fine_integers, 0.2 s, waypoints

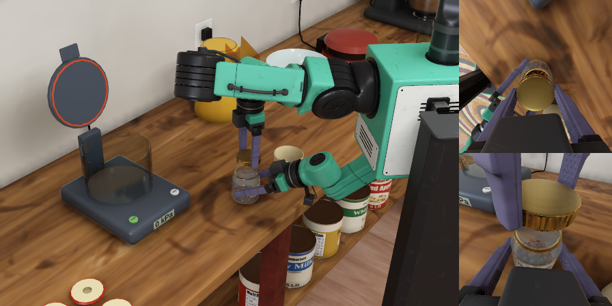R 337 332 37, 44 75 -50, 86 -50 0, 71. L 334 327 129, 0 0 -100, 95 30 0, 59. Camera -922 520 990, 82 -10 -56, -10 -99 2
33690,33157,3725,-20455,-11777,-11846,7107,33361,32664,12938,18590,25285,-46,5937

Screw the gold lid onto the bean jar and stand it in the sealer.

33615,33143,3708,-20484,-11807,-11761,6000,33511,33034,10376,18586,25289,-34,4900
